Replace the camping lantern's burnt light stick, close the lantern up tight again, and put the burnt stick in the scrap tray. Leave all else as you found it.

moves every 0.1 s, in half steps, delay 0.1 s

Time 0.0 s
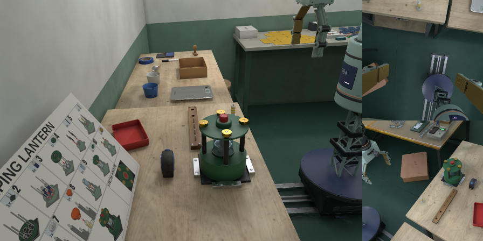C530 R614568491500600500499500600176e677393532

hold
B503500502
B511500507
B522500513
B534500520
B544499526
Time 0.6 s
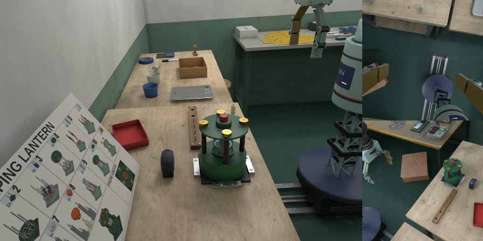C530 R609568486500600500495500600176e671392529

B552498531
B559496535
B564495539
B567493541
B566491541
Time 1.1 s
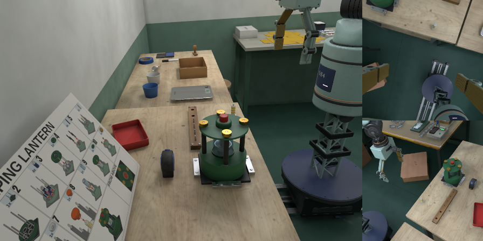C530 R590568470500600500483500598176e646393521

B564489540
B561488537
B556487534
B548488530
B539489525
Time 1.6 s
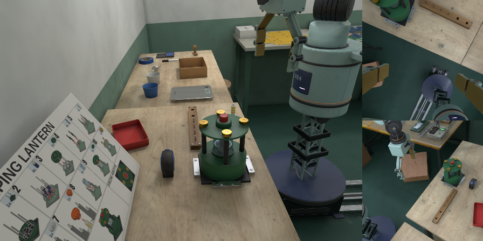C530 R574568457500600501471499596176e626393514

B529491519
B518494512
B508498505
hold
hold
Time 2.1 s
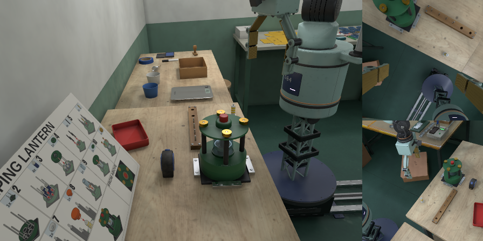C530 R568568452500600500466500594176e615393511

hold
hold
R491502491500514500460
R480502483500530500460
R465506468500548500460
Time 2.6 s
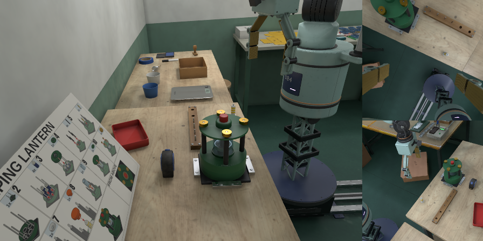C530 R568568451500600500473500596170e615393511

R453508460500564500460
R448510453500574500460
R446508452500578500460
R446508452499578502460
R443508453498578504460
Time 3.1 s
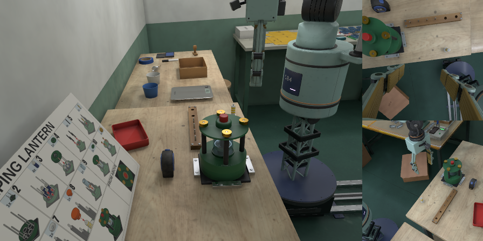C530 R554570439501600501539498592091e605400501

R443510453498576504460
R444510451496578503460
R445510449496578503474
R446508452498578504500
R446508452498578504500
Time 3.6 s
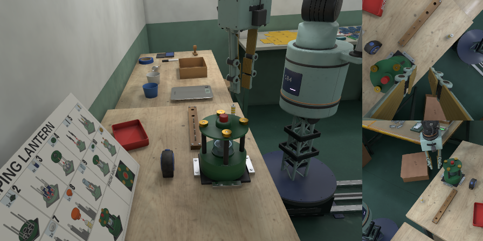C530 R540573427501600501589499545037e596409493

R446508452498578504500
R445508454498576504500
R450508457499570502500
R461508467497554501500
R473504477496538503500
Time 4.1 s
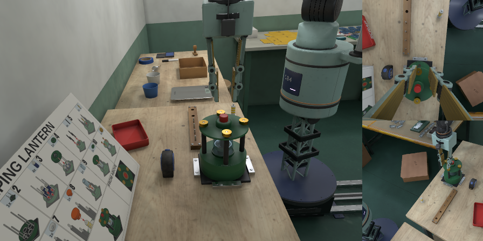C530 R528574416501600501599499487037e589416486

R488500489498518504500
R497498496498506504500
hold
hold
hold
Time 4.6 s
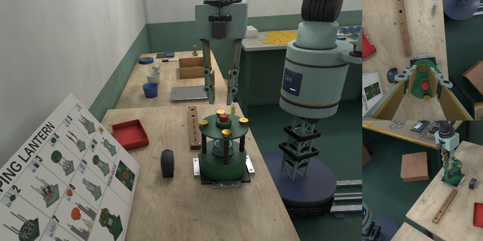C530 R525575414500600500597500475037e587418485

hold
R500516500
R501530498
R501540498
R502536501
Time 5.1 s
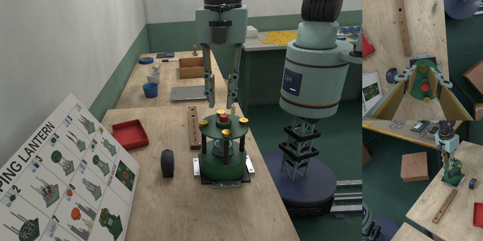C530 R525580414500600500597500475037e586420483

R501532503
R500528500
R500516500
hold
R500500500
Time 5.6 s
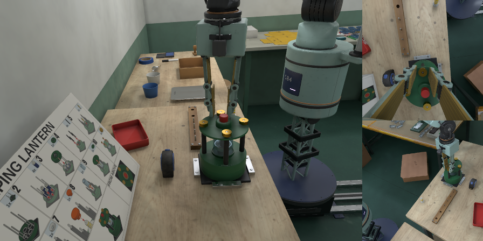C530 R525585414500600500597500475037e584423481

R500500500500500500463
hold
hold
hold
hold
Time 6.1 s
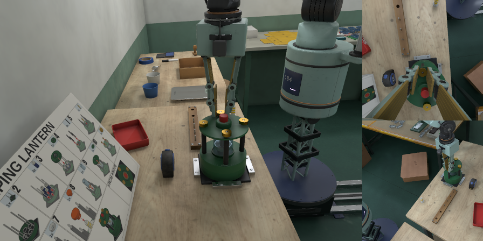C530 R525585414500600500597500475023e584423481

hold
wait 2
R500500500500466500500
R500500500500432500500
R500500500500414500500
R500500500500414500500
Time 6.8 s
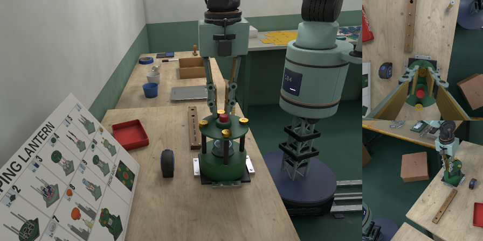C530 R526585414500600500599500513023e584423481

R498500499500414500500
R498500499500414500500
R498500499500414500500
R500500500500414500500
R500500500500414500500
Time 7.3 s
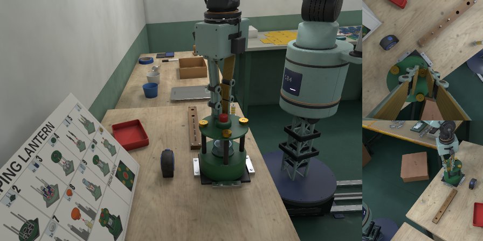C530 R525585414500600500568500574023e584423481

R500500500500414500500
R500500500500414500500
R500500500500414500500
R498500499500414500500
R498500499500414500500
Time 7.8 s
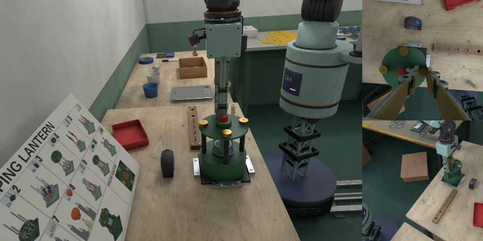C530 R525585414500600500489500599023e584423481

R498500499500414500500
R500500500500414500500
R501500498500414500500
R501500498500414500500
R500500500500412500500
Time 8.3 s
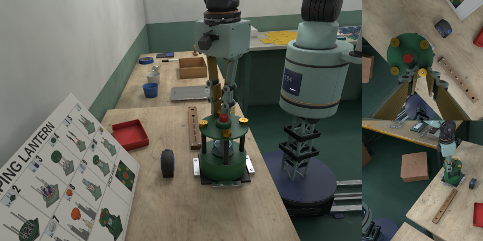C530 R525585414500600500428500569023e584423481

R500500500500414500500
R500500500500414500500
R501500498500414500500
R501500498500414500500
R501500498500414500500
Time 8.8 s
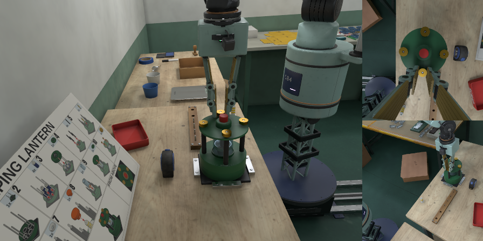C530 R525585414500600500400500499023e584423481

R500500500500414500500
R500500500500414500500
R500500500500414500500
R501498498500414500500
R501498498500414500500
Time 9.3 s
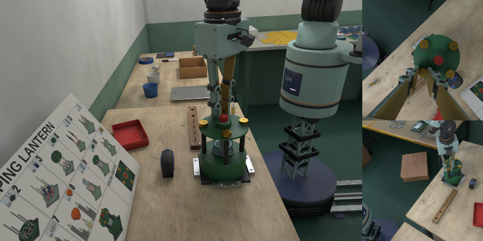C530 R525585414500600500435500424023e584423481

R500498500500414500500
R500498500500414500500
R500498500500422500510
R500498500500452500508
R500500500500482500500
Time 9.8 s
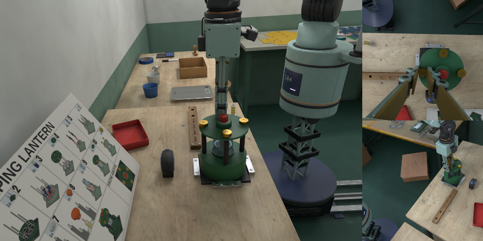C530 R525585414500600500496500400023e584423481

hold
hold
hold
R500498500
hold
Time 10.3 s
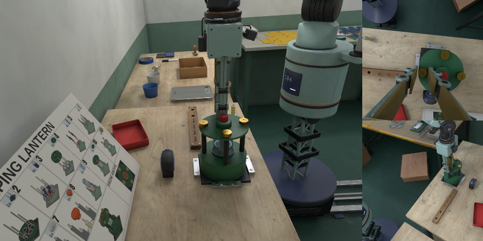C530 R525585414500600500497500400031e584423481

R500500500500508500500
R500500500500536500500
R500500500500568500500
R500500500500584500500
R500500500500586500500
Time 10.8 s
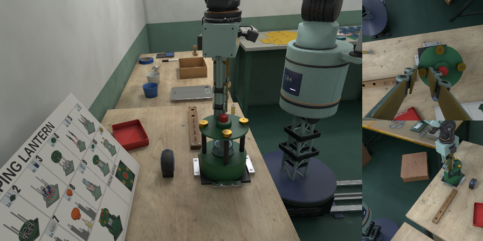C530 R525585414500600500466500406031e584423481

R500500500500584500500
R500500500500584500500
R500500500500586500500
R500500500500586500500
R500500500500584500500
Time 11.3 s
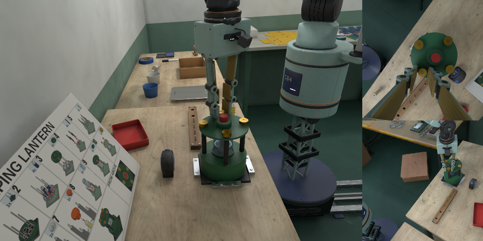C530 R525585414500600500407500463031e584423481

R500500500500584500500
R500500500500586500500
R500500500500586500500
R500500500500584500500
R500500500500584500500
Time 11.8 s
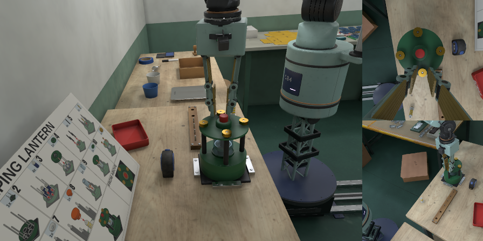C530 R525585414500600500407500538031e584423481

R500500500500584500500
R500500500500586500500
R500500500500586500500
R500500500500584500500
R500500500500584500500
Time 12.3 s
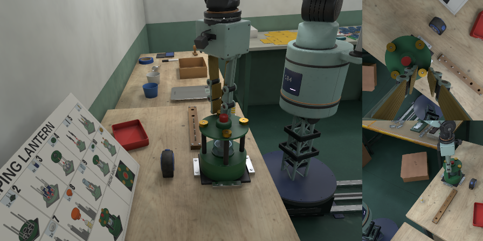C530 R525585414500600500459500591031e584423481

R500500500500584500500
R500500500500586500500
R500500500500586500500
R500500500500586500500
R500500500500584500500
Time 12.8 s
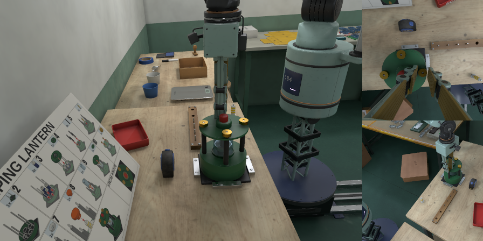C530 R525585414500600500534500594031e584423481

R500500500500584500500
R500500500500584500500
R500500500500586500500
R500500500500586500500
R500500500500584500500
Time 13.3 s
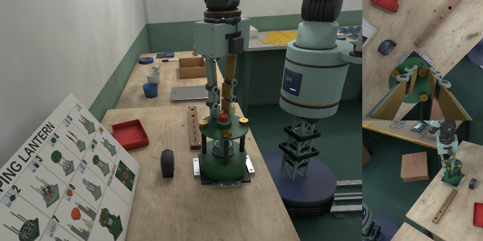C530 R525585414500600500590500544031e584423481

R500500500499584502500
R500500500499572502469
R500500500500542500500
hold
hold
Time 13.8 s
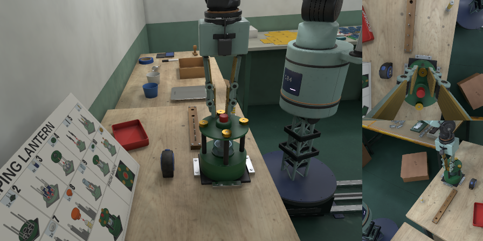C530 R525585414500600500600500496024e584423481

hold
hold
hold
hold
R500500500500464500500
R500500500500430500500
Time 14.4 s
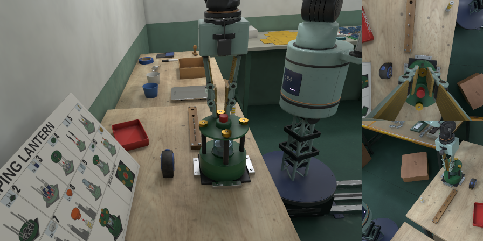C530 R525585414500600500600500505023e584423481

R500500500500414500500
R500500500500416500500
R500500500500414500500
R500500500500414500500
R500500500500414500500
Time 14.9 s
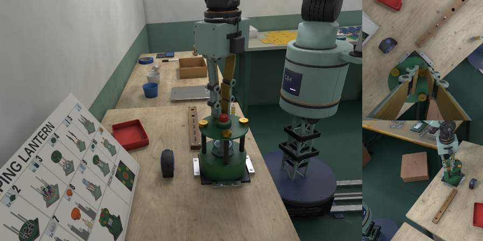C530 R525585414500600500573500568023e584423481

R500500500500414500500
R500500500500414500500
R500500500500414500500
R500500500500414500500
R500500500500414500500
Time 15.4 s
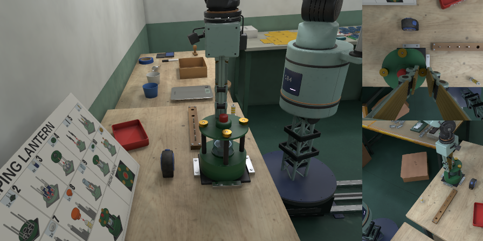C530 R525585414500600500497500600023e584423481

R500500500500414500500
R500500500500414500500
R500500500500414500500
R500500500500414500500
R500500500500414500500
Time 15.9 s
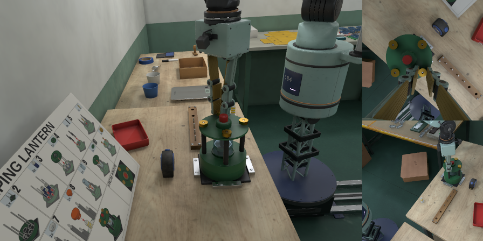C530 R525585414500600500428500570023e584423481

R500500500500414500500
R500500500500414500500
R500500500500414500500
R500500500500414500500
R500500500500414500500
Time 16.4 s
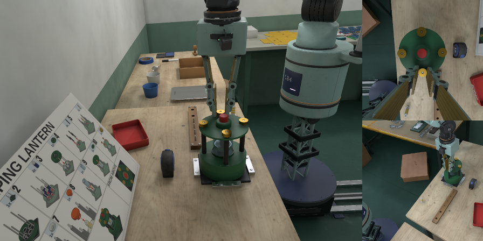C530 R525585414500600500400500500023e584423481

R500500500500414500500
R500500500500414500500
R500500500500414500500
R500500500500414500500
R500500500500414500500
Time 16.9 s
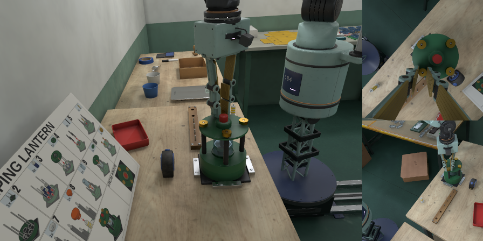C530 R525585414500600500423500436023e584423481

R500500500500414500500
R500500500500414500500
R500500500500414500500
R500500500500414500500
R500500500500422500510
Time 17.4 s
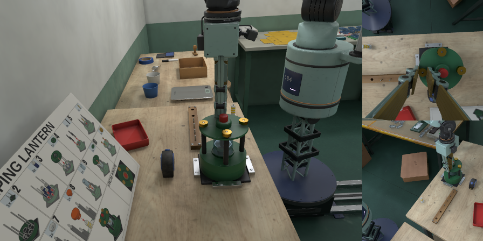C530 R525585414500600500498500400023e584423481

R500500500500452500508
R500500500500482500500
hold
R500500500500508500500
R500500500500538500500
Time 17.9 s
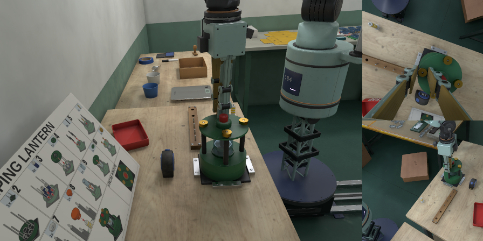C530 R525585414500600500518500402031e584423481

R500500500500568500500
R500500500500584500500
R500500500500586500500
R500500500500586500500
R500500500500586500500
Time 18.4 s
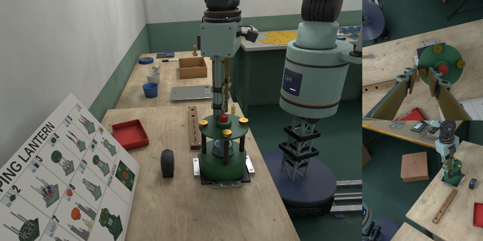C530 R525585414500600500451500413031e584423481

R500500500500584500500
R500500500500584500500
R500500500500584500500
R500500500500586500500
R500500500500586500500
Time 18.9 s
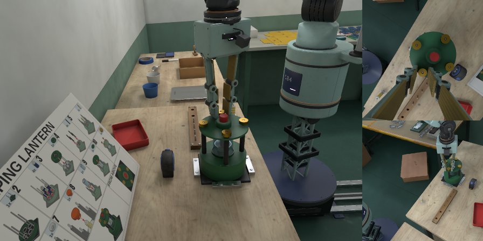C530 R525585414500600500404500471031e584423481

R500500500500584500500
R500500500500584500500
R500500500500586500500
R500500500500584500500
R500500500500584500500
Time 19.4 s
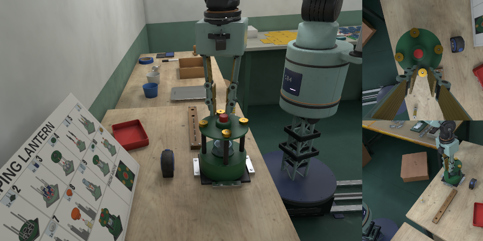C530 R525585414500600500411500545031e584423481

R500500500500584500500
R500500500500586500500
R500500500500586500500
R500500500500586500500
R500500500500584500500
